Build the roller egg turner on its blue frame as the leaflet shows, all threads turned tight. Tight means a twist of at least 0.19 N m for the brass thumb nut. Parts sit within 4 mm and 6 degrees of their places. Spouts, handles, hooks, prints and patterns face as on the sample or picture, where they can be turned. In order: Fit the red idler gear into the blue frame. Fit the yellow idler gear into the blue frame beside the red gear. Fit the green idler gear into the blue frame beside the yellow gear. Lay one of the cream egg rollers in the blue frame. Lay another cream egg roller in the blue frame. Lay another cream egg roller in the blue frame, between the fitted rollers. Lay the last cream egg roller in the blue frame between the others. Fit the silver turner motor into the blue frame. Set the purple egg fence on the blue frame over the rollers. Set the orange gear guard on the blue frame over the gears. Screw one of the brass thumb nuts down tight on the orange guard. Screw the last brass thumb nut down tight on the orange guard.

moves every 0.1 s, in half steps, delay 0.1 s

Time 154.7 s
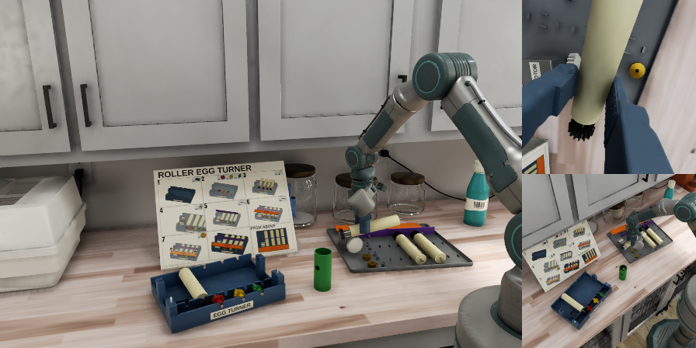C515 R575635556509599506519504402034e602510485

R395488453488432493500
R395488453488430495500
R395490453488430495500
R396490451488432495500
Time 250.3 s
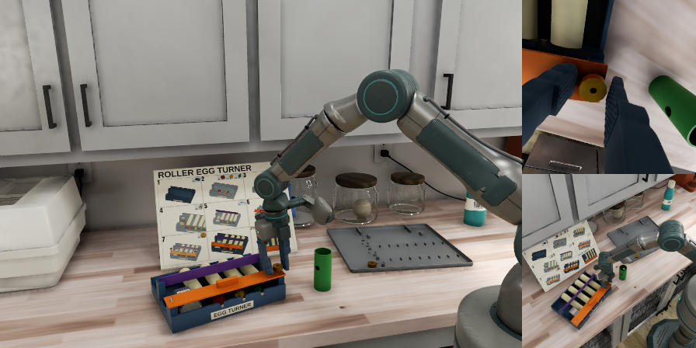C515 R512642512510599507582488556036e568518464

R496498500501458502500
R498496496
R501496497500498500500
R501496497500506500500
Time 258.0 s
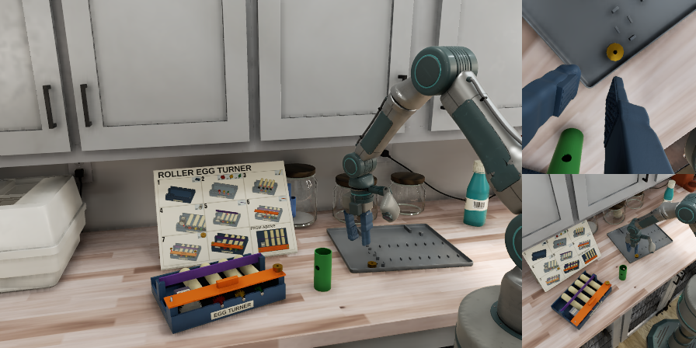C515 R579640544511599501571493430032e603507482

R545532518490424498500
R538538515492436497500
R529546510495454498500
R515546504497472499500
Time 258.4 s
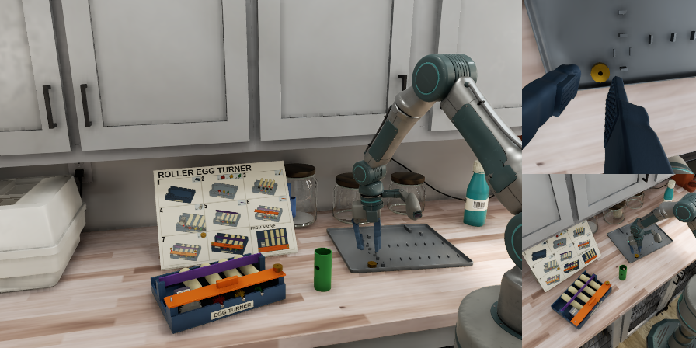C515 R589649548512599500597488481032e605513490

R506536499
R501520497500496500500
hold
hold
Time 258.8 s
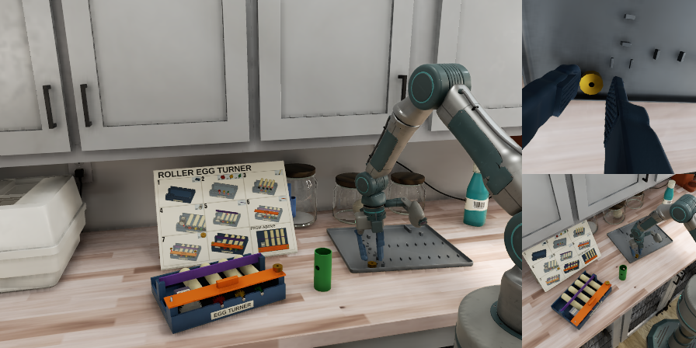C515 R590655548512599500599488490032e605516493

hold
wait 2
R498498496
R496498497
hold
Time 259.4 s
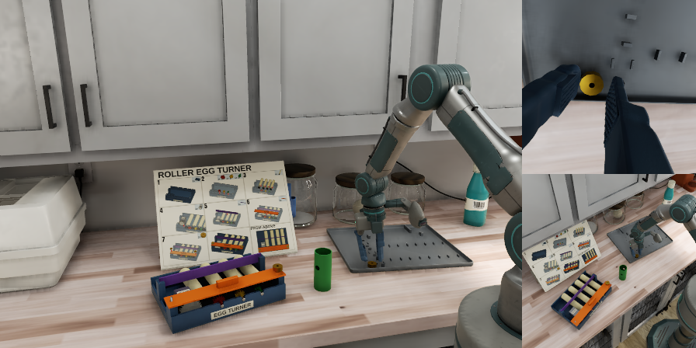C515 R590656548512599500599488490032e605517493

R498496496
hold
hold
R501504497
R501510497
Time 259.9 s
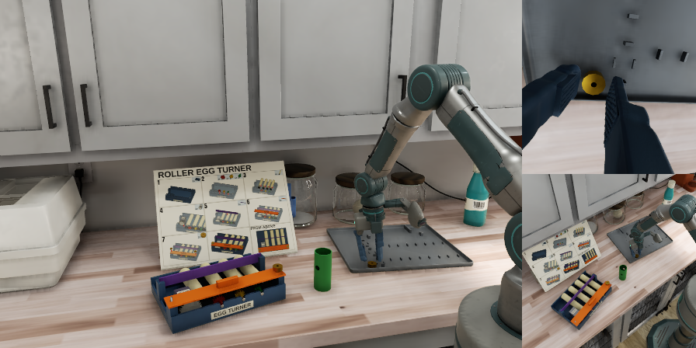C515 R590655548512599500599488490032e605517493

R501518497
R501524497
R500522496
R499514498
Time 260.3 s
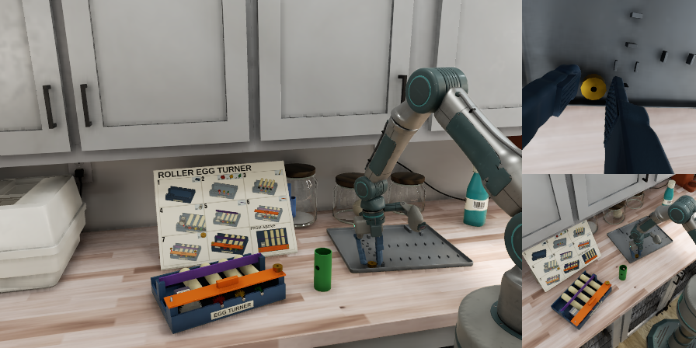C515 R590660548512599500599488490032e604520495

R499506498
hold
hold
R500498496500500500468
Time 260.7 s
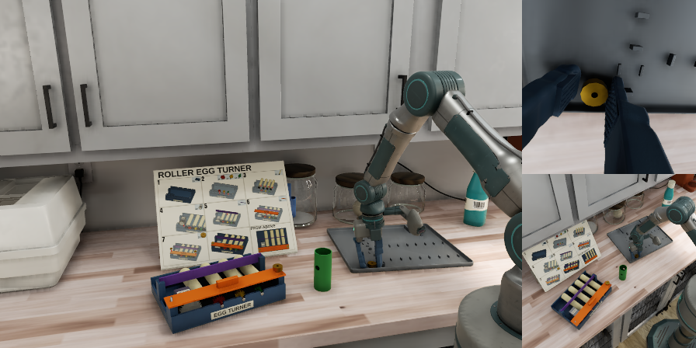C515 R590662548512599500599488490032e603520495

hold
hold
hold
hold
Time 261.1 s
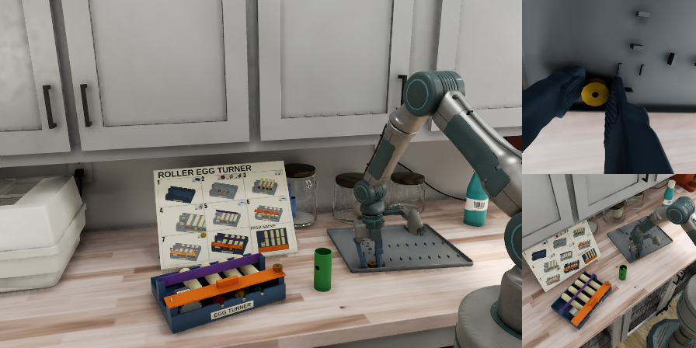C515 R590662548512599500599488490027e603520495

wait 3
R499486498
R499474498
R498454496
R495438494500498500500
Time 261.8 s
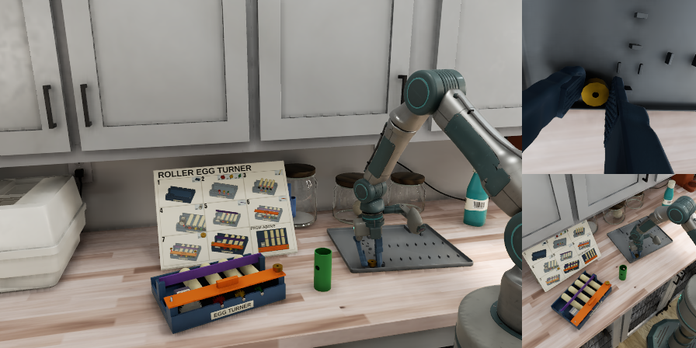C515 R589659548512599500599488490027e604517493

R477426485500494500500
R456424473500488500500
R437428462500482500500
R424434454498478501500
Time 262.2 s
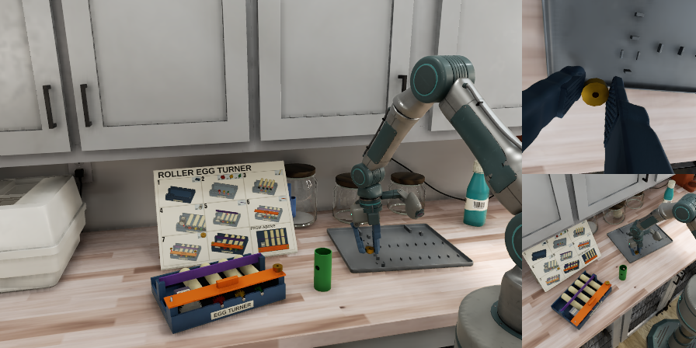C515 R585646546512599501599488494027e604511486

R418438451499476503500
R416440452499476503500
R416442450499476503500
R416446450498474501500
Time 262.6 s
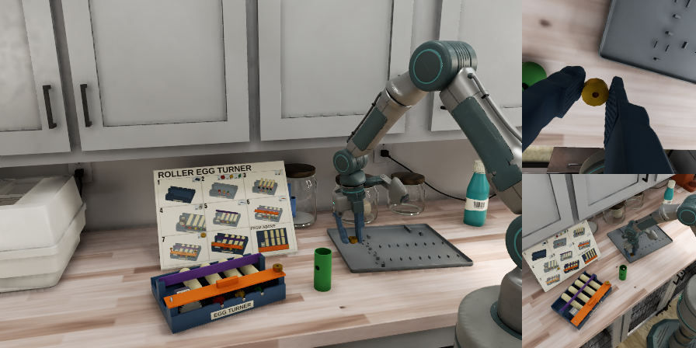C515 R566632535511599503598488513027e597502473

R413450449498474501500
R413454449499474503500
R412458447499474503500
R409464446499474503500
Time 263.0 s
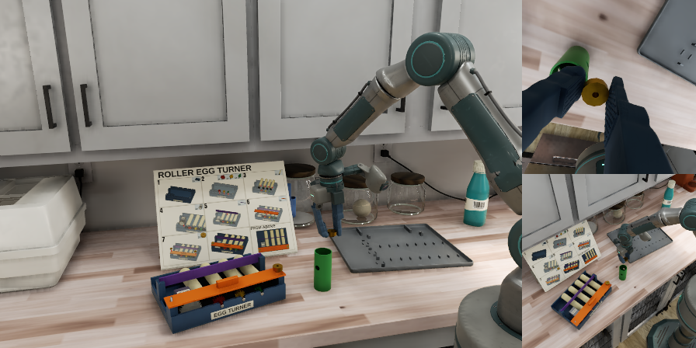C515 R550623527511599504595489529027e593500466

R408472444498472501500
R407478445500472500500
R405486446501472502500
R407494445499472503500
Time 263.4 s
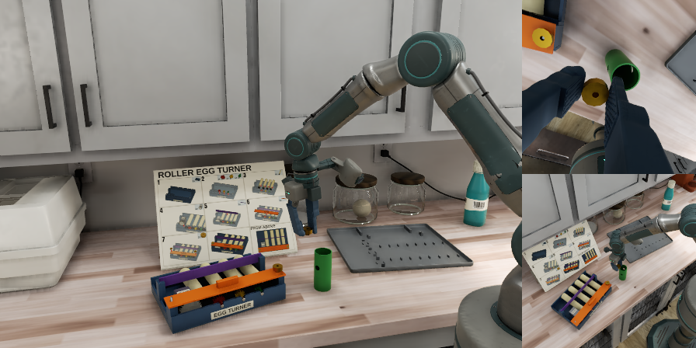C515 R530617516510599506587489547027e586501460

R407502445499472503500
R407508445501472502500
R407516445501472502500
R409522446501472502500
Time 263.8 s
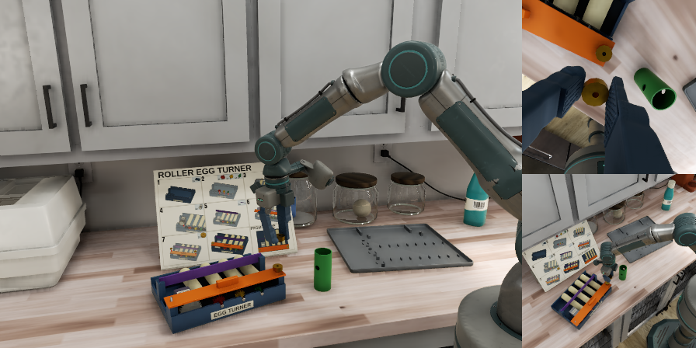C515 R510617505508599508576489564027e576506456

R410526448500472500500
R411530450500474500500
R413532449501474502500
R418534451501476502500
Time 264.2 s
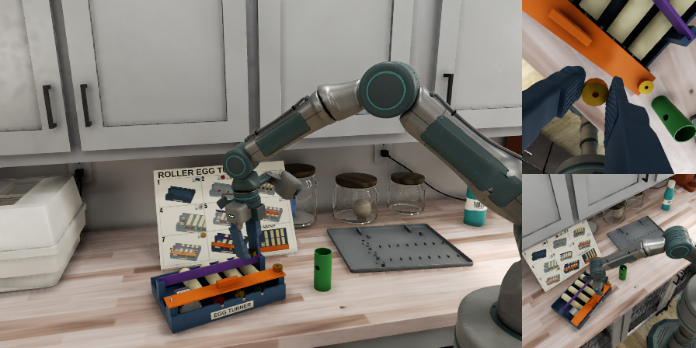C515 R487624493507599510560487579027e560519451

R433534459501480502500
R450534471501484502500
R474528484501490502500
R492520493
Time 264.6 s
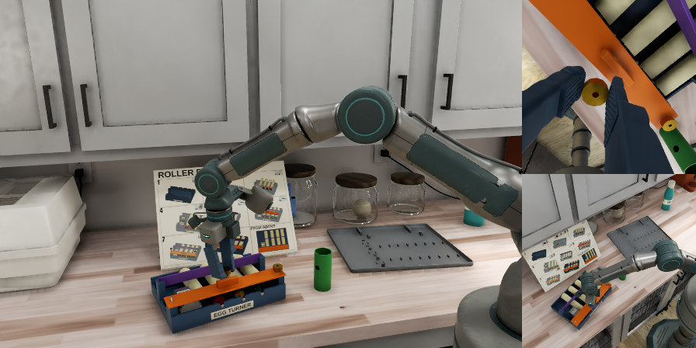C515 R474632485506599512548487587027e552528449

R501510497
hold
hold
hold
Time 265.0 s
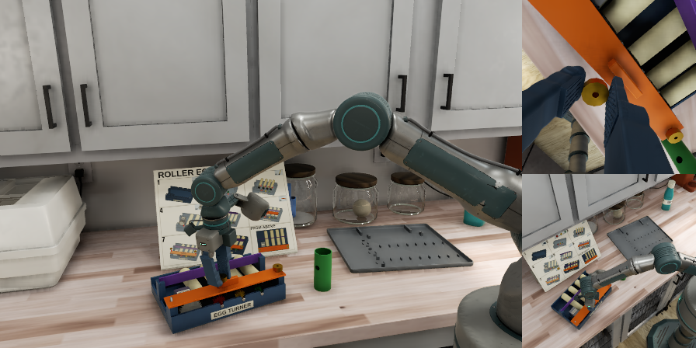C515 R473634485505599512548487587027e552529449

hold
R504496500
R507496501
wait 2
R504496500
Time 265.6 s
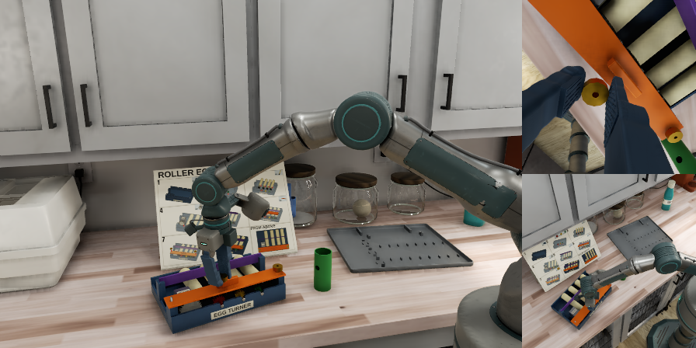C515 R473634485505599512548487587027e552528449

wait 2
B502507500
B507521500
B512537500
B516547500
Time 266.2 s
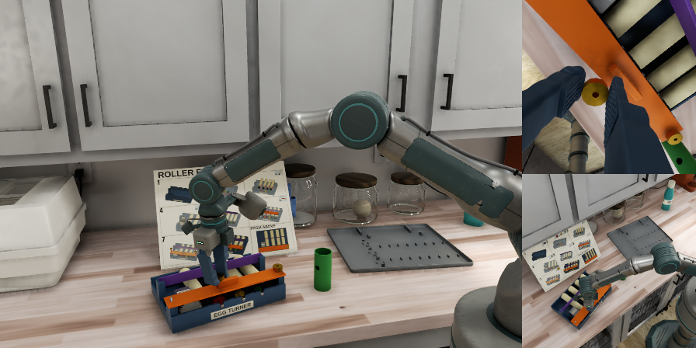C515 R467634484505599512548487587027e544529447

B517552500
B517550500
B514542501
B509529501
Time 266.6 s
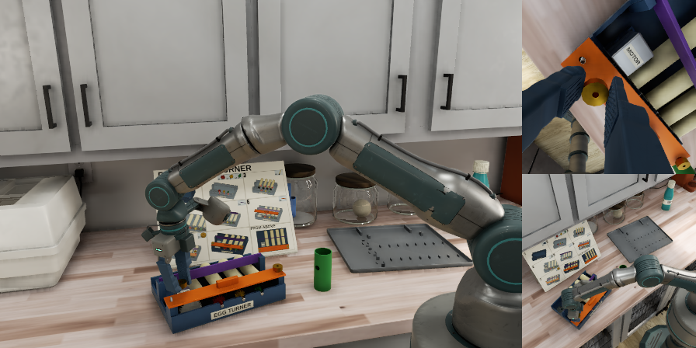C515 R446635479506599512548487587027e527529443

B504514500
hold
hold
hold
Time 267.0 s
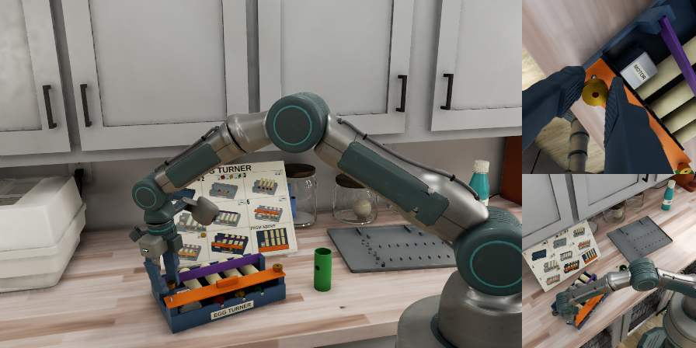C515 R442634478505599512548487587027e520528441

hold
hold
hold
hold
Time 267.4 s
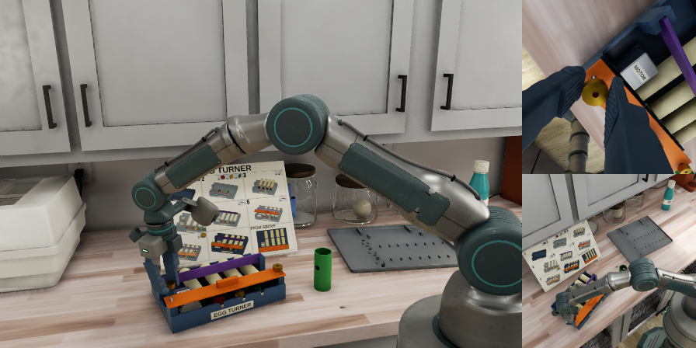C515 R441634478506599512548487587027e520529441

R506500499
R509508500498498501500
R509512500
R506512499
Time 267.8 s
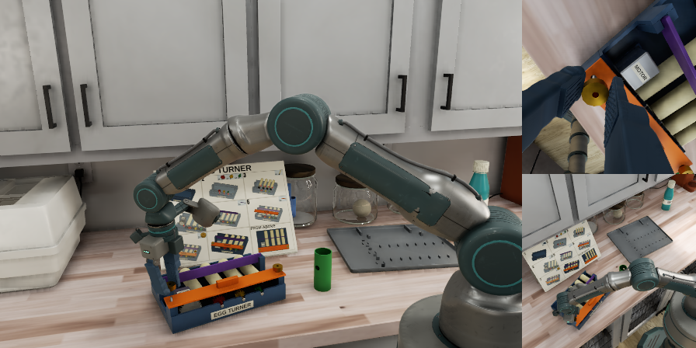C515 R442636478505599511547488587027e520529442

R504512498
R502514499500500500500
R503512501
R503512501
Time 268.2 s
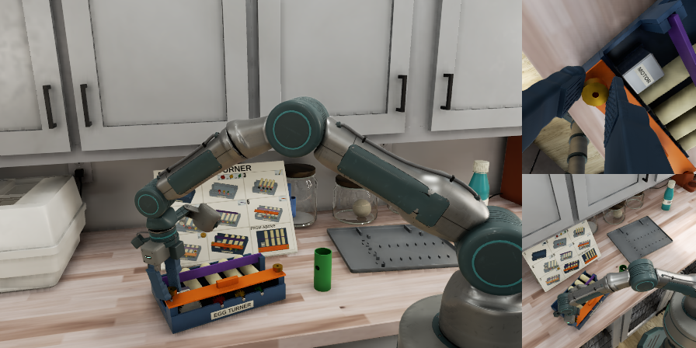C515 R442640478505599511547488587027e519530442

R504510500
R505510497
hold
hold
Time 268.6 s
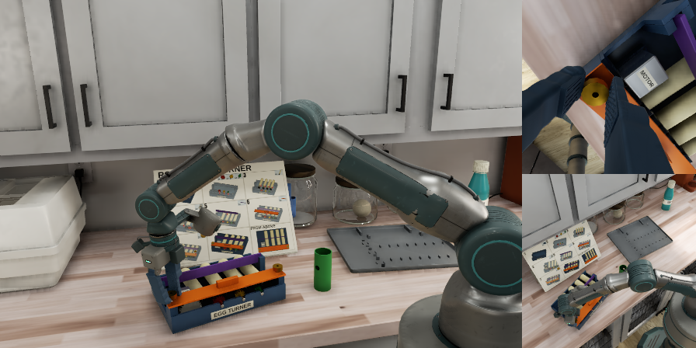C515 R442642478505599511547487587027e518531442

hold
R508496498500526500500
R512496497500556500500
R514498493498586501500
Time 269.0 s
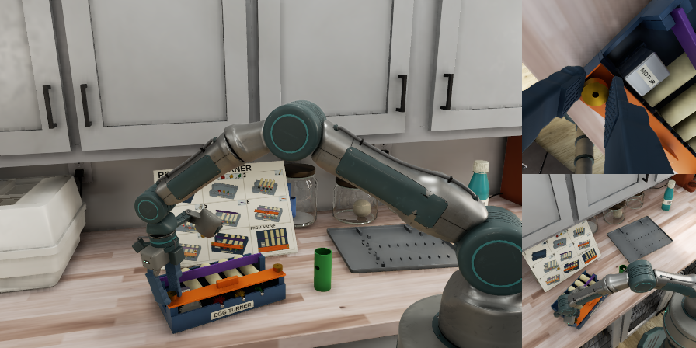C515 R443642477507599510563488577027e518532442

R515496490498602501500
R514496489500612500500
R512496488500612500500
R508496485498614501500
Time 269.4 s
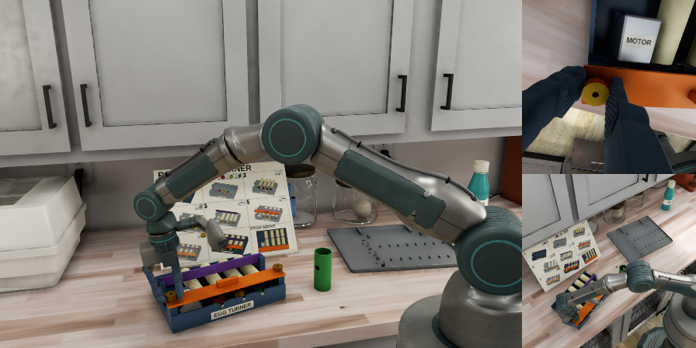C515 R445642475512599502599488512027e518534444

R506496484498614501500
R502496486500614500500
R500498487500612500500
R497498488500612500500
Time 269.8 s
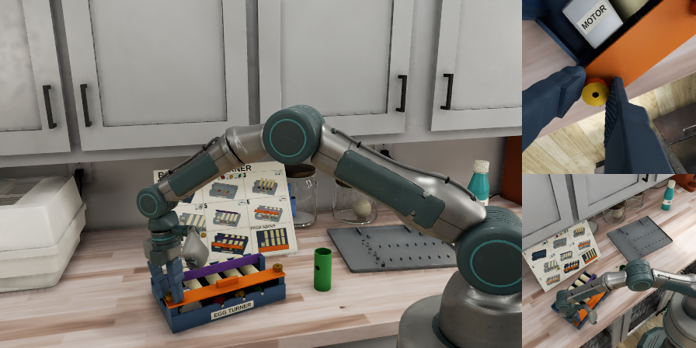C515 R445642472509599492576488436027e518534446

R495496489500614500500
R491496491501614502500
R490496494501614502500
R489496496500614500500
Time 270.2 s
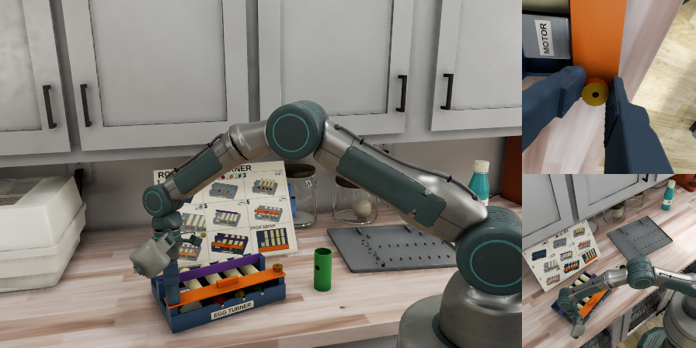C515 R442642470500599488506488401027e520531446

R489496501500614500500
R490496503501614502500
R490496507501614502500
R493496508500614500500
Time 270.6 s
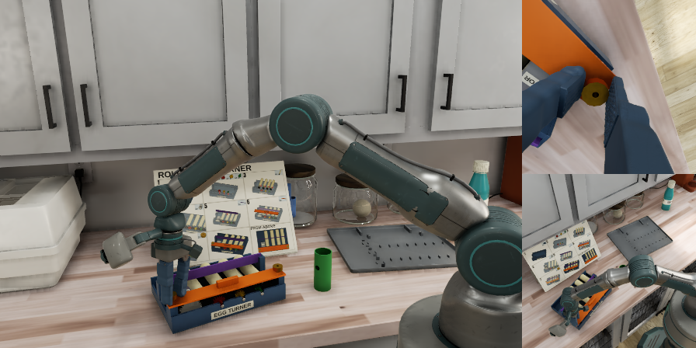C515 R439642471491599491431487428027e522528445

R495496512502614499500
R497496512502612499500
R500496513502612499500
R503496514502614499500
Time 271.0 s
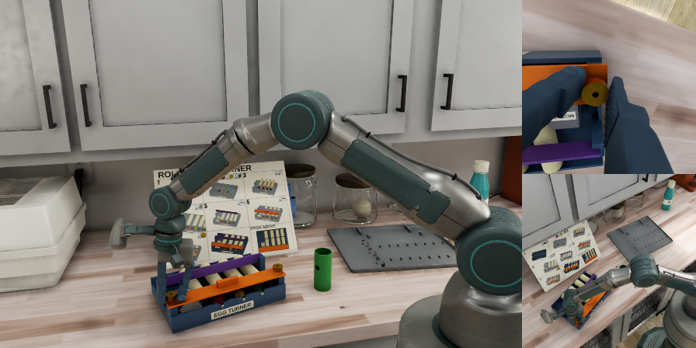C515 R437642473487599500401487501027e522527444

R505496515502614499500
R510496515502614499500
R511496514500612500500
R515496513499614498500
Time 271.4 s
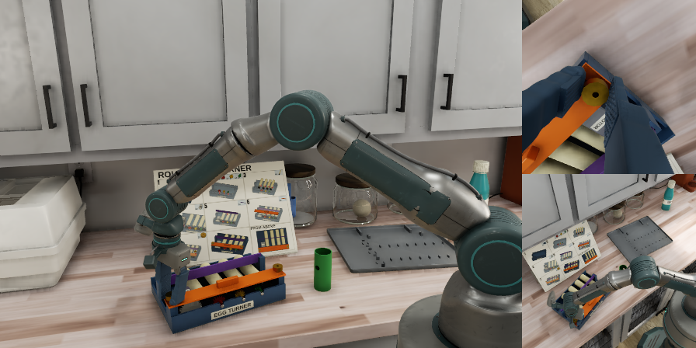C515 R438642476490599508426487566027e521527442

R516496510499610498500
R517496507499596498500
R513496505499574498500
R510496502499542498500
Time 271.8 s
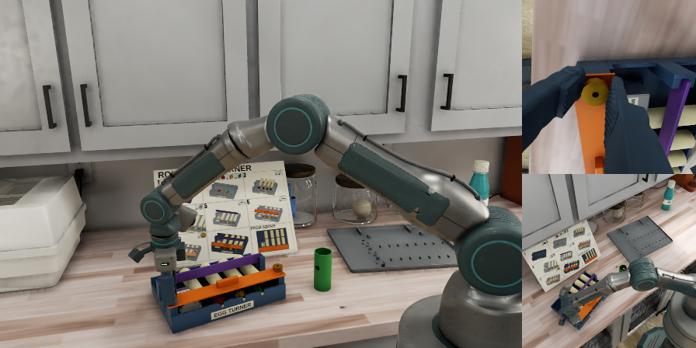C515 R440642477497599513489487599027e520528442

hold
R504496500499502498500
hold
hold
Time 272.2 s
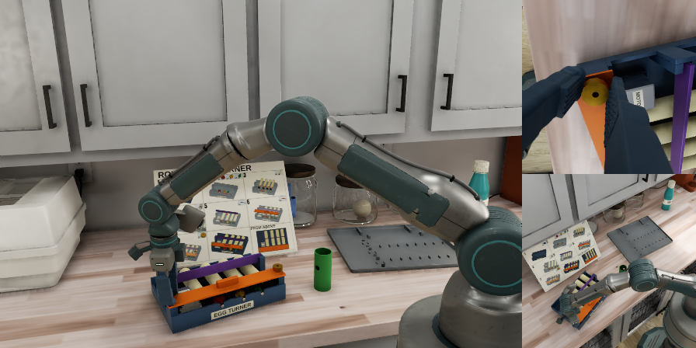C515 R440642478499599513501487599027e519530442

R504496500500498500510
R504496500500498500508
hold
hold
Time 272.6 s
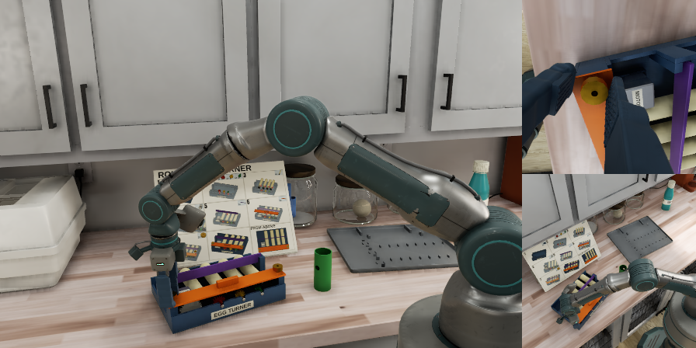C515 R441642478499599513501487599035e519530442

hold
R504496500500498500500
R508496503501490502500
R504496505501468502500
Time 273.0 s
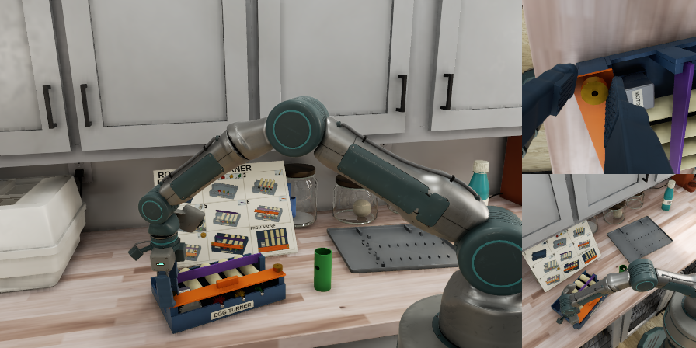C515 R441642478499599513498487599035e520529442

R498496501500444500500
R489498496500418500500
R488498493500398500500
R490496489500388500500
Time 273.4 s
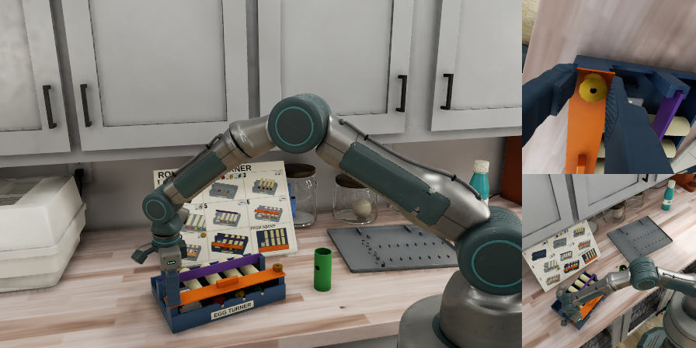C515 R439642478494599512456487589035e520528442

R493496486499386503500
R494496483499386503500
R497496484499386503500
R500496482500386500500
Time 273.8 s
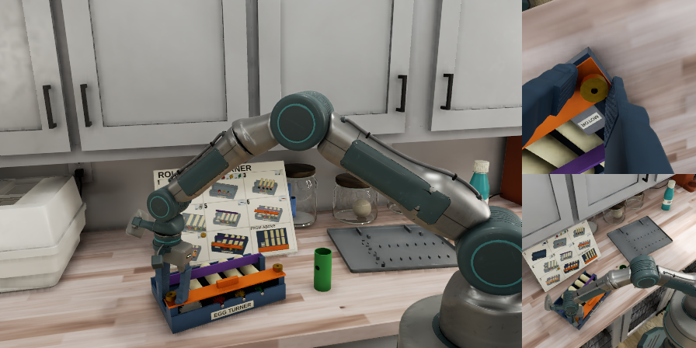C515 R437642475487599504405487528035e521527443

R505498482500388500500
R508496480498388501500
R512496483498386501500
R515496486498386501500
